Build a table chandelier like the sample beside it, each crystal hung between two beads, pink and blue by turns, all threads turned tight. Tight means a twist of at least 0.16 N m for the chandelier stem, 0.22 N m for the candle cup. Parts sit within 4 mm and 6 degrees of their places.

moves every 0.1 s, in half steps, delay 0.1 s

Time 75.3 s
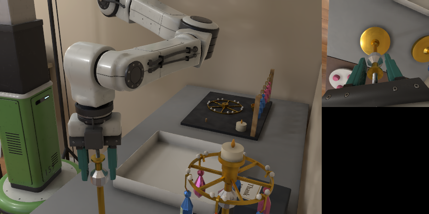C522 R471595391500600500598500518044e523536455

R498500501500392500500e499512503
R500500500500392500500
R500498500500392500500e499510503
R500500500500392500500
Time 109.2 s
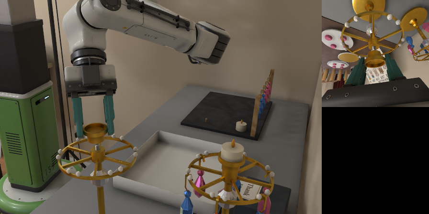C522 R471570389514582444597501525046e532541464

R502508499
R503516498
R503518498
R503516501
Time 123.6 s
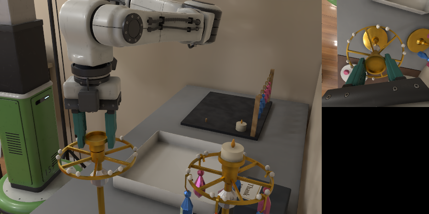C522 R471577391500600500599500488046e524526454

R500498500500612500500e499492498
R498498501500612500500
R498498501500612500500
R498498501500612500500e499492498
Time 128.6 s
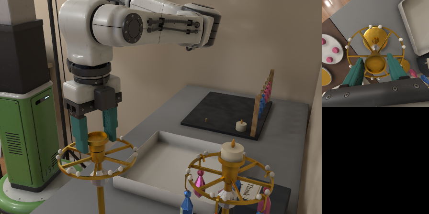C522 R471577391500600500562500578055e524528453

R500498500500388500500e498510501
R500500500500414500500
R500500500500456500500
hold
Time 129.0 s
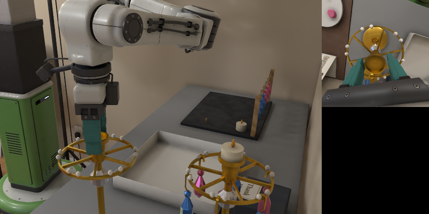C522 R471576391500600500492500600055e523530453

hold
R500498500500500500494
hold
hold
hold
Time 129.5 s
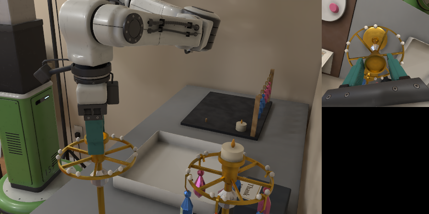C522 R471576391500600500486500599055e523530453

R498500501499502498494
hold
R500500500500500500494
hold
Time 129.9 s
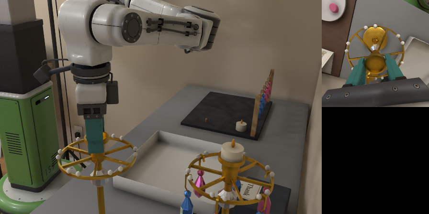C522 R471576391501600500487500599046e523530453

hold
hold
R498500501500544500500
R498500501500590500500e503492501
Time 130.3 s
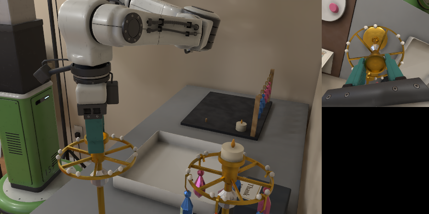C522 R471576391501600500489500599046e523530453

R500500500500610500500
R500500500500610500500e502488499
R498500501500612500500
R498500501500612500500
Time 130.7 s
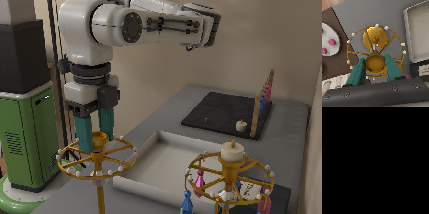C522 R471576391501600500563500578046e524528453

R500500500500612500500e503490501
R500500500502610499500
R498500501502610499500
R498500501500612500500e499492498
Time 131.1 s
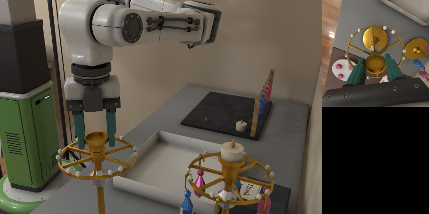C522 R471576391500600500600500509046e524526454

R500500500500612500500
R500500500500612500500
R498500501500612500500e499494498
R498500501500612500500
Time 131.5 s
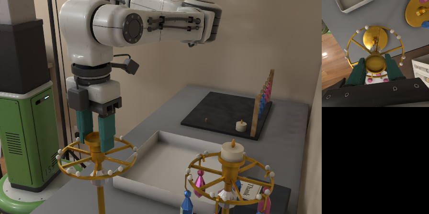C522 R471577391500600500575500434046e524525454

R498500501500610500500e503488501
R498498501500610500500
R500498500500612500500
R498498501500612500500e500494500
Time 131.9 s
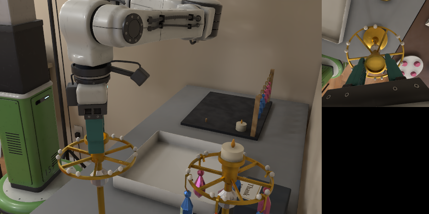C522 R471577391500600500504500400046e524523454

R498498501500612500500
R498498501500612500500
R498498501500610500500e499492498
R498498501500610500500
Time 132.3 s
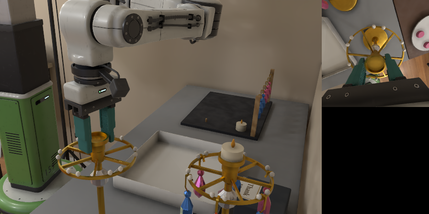C522 R471577391500600500430500428046e524523454

R498498501500612500500
R500498500500612500500e500498500
R500498500500612500500
R498498501500604500500e499490498
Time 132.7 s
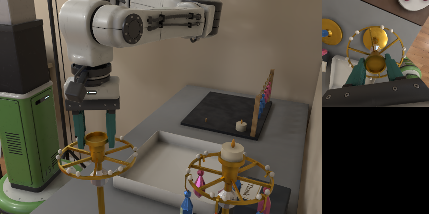C522 R471577391500600500400500501046e524522454

R498498501500566500500
R498498501500526500500
hold
hold
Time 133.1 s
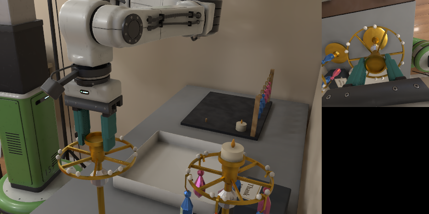C522 R471577391500600500408500540046e524521454

R500498500500500500510
R500498500500500500509
hold
hold
R501500502500492500500
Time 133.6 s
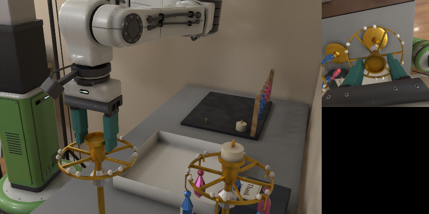C522 R471576391500600500408500540055e524521453

R501500502500454500500
R500500500500414500500
R500500500500394500500e500502500
R500498500499390498500
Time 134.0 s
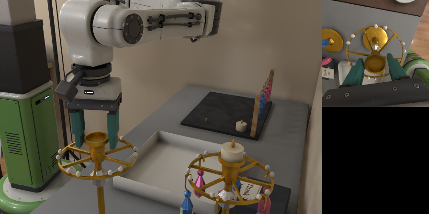C522 R471577391500600500400500499055e524522454

R500498500499388498500
R498500501500388500500e501506502
R500500500500388500500
R500500500500390500500e500500500
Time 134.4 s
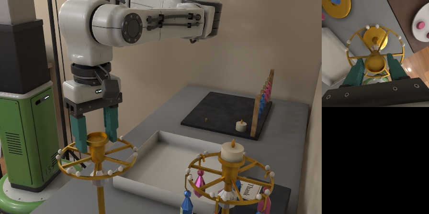C522 R471576391500600500439500420055e524523454

R498500501500390500500
R500498500500388500500
R500498500500388500500e501504502
R500500500500390500500
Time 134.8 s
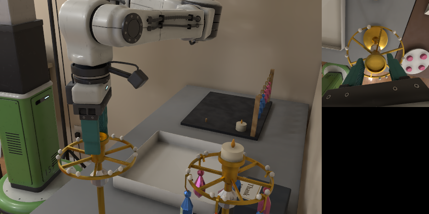C522 R471576391500600500506500400055e524524453

R500500500500390500500e500502500
R500500500500388500500
R500498500499388498500
R498500501500390500500e501506502
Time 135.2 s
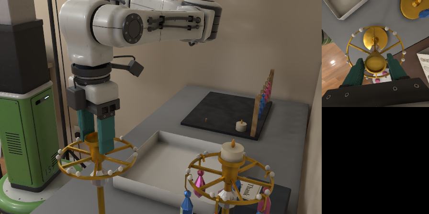C522 R471576391500600500576500435055e524525454

R498500501500390500500
R500498500500388500500e501504502
R500500500500388500500
R500500500500388500500e501504502
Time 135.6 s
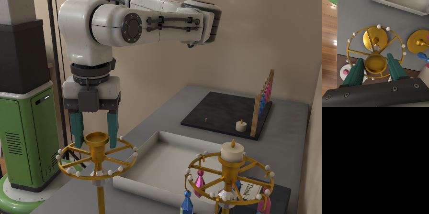C522 R471576391500600500600500510055e524526453

R500500500500390500500
R500498500500390500500
R500500500500388500500e501506502
R500500500500388500500
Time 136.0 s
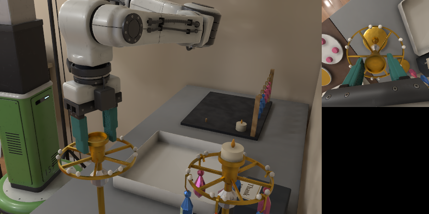C522 R471577391500600500562500579055e524528453

R500498500500390500500
R498498501500396500500
R498500501499434498500
R500500500499474498500
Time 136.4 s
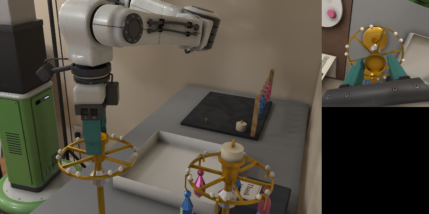C522 R471576391500600500491500600055e523530453

hold
R500500500500500500494
hold
hold
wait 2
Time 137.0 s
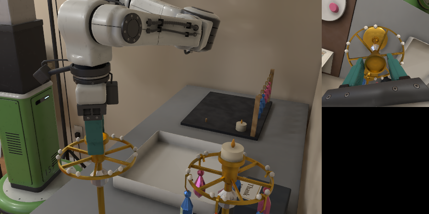C522 R471577391501600500486500599055e523530453

R501498502500500500494
hold
R500498500500500500494
hold
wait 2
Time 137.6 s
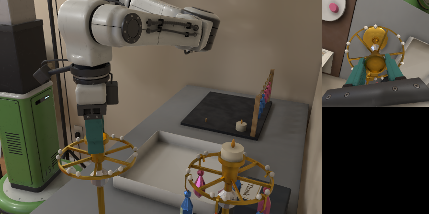C522 R471577391501600500486500599046e523530453

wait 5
R498498501500546500500e503488501
R498498501500590500500
R500496500500610500500
R500496500500610500500e502486499
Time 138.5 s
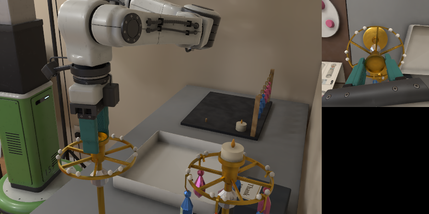C522 R471577391501600500527500596046e523529453

R500496500500610500500
R500496500500612500500
R500496500500612500500e503488501
R500496500500610500500
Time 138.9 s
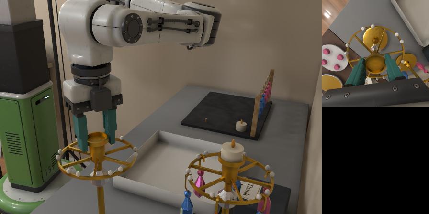C522 R471577391500600500588500547046e524527454

R498496501500610500500
R498496501502612499500e500494500
R498496501502612499500
R498496501500612500500e498488497
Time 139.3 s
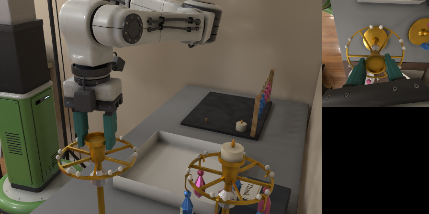C522 R471577391500600500595500469046e524526454

R498496501500612500500
R498496501500612500500
R498496501500612500500e499492498
R498496501500610500500
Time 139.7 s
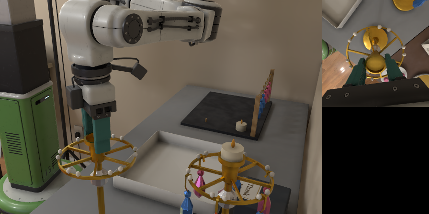C522 R471577391500600500543500410046e524525454

R498496501500610500500e499490498
R498496501500612500500
R498496501500612500500
R498496501500612500500e499492498
